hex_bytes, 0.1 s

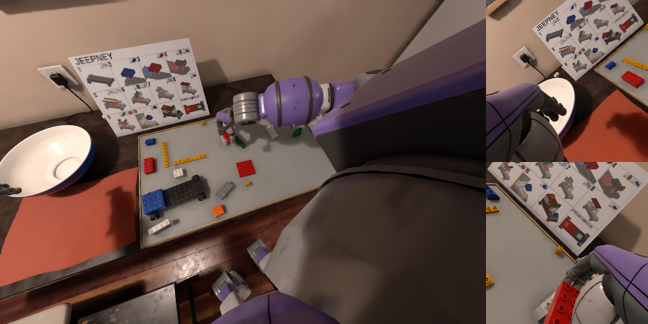R -63 496 400, -1 100 0, -56 0 83, 57, tips 15 11 125, 24 83 125, 7 83 125, -10 43 56. L -524 359 66, 0 100 0, 19 0 -98, 96, tips 15 12 123, 21 -106 124, 4 -106 125, -13 -107 122. Base. Head -41 61. Camera 580, 0 87 48, 100 0 0

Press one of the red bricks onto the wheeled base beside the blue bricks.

90F79F7FD7F88018348FB800800800800800800800800800800800800800800800800800800000800800800800800800800800800800800800800800800800800
